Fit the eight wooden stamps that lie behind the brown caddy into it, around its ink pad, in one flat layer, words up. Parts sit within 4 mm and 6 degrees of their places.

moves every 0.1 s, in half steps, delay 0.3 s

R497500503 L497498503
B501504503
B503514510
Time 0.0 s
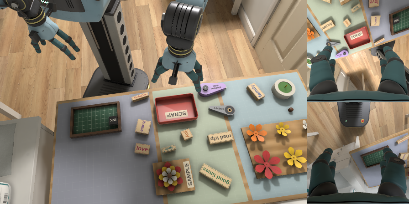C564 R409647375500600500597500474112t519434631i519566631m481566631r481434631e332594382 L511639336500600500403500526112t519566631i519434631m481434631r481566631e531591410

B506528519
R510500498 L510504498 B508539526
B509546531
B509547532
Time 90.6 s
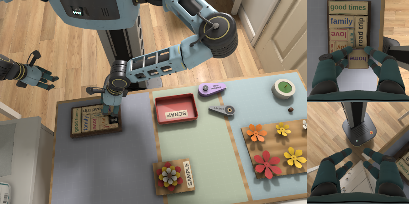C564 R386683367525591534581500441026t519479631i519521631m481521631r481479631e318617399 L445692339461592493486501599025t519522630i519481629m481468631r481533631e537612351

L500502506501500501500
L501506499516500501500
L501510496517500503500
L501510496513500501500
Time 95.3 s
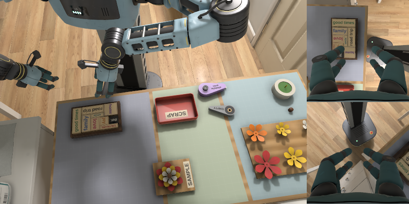C564 R386683367525591534581500441026t519479631i519521631m481521631r481479631e318617399 L445668350460592494486500599061t519539631i519461631m481460631r481539631e542601357

done
